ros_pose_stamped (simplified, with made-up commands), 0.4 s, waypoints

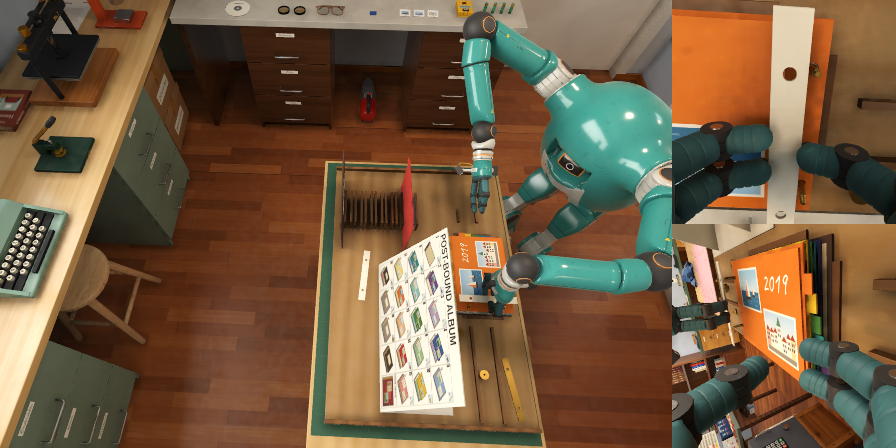R 495 6 905, 42 75 -51, -28 -43 -86, 19, tips 0 -19 145, 12 18 146, -12 18 147. L 630 253 870, 1 0 -100, 49 87 0, 14, tips 0 16 130, 12 -15 130, -12 -15 130. Base. Camera 1189 387 2002, -21 -43 -88, -89 45 0
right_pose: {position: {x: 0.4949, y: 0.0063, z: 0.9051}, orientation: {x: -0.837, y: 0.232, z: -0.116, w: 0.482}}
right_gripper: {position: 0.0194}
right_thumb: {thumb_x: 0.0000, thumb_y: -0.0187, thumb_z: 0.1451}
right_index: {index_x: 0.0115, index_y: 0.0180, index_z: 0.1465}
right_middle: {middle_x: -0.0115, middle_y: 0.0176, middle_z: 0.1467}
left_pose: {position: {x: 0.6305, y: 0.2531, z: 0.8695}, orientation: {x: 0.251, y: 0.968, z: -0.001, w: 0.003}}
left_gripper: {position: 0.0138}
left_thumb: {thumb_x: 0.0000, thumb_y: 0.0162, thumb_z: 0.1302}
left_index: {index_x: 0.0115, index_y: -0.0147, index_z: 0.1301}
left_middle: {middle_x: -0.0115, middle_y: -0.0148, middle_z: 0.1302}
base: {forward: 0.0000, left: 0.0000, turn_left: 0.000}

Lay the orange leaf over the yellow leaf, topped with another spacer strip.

right_gripper: {position: 0.0193}
right_thumb: {thumb_x: 0.0000, thumb_y: -0.0184, thumb_z: 0.1451}
right_index: {index_x: 0.0115, index_y: 0.0179, index_z: 0.1465}
right_middle: {middle_x: -0.0115, middle_y: 0.0171, middle_z: 0.1468}
left_pose: {position: {x: 0.6327, y: 0.2545, z: 0.8679}, orientation: {x: 0.249, y: 0.968, z: -0.001, w: 0.004}}
left_gripper: {position: 0.0000}
left_thumb: {thumb_x: 0.0000, thumb_y: 0.0119, thumb_z: 0.1277}
left_index: {index_x: 0.0115, index_y: -0.0110, index_z: 0.1284}
left_middle: {middle_x: -0.0115, middle_y: -0.0130, middle_z: 0.1295}
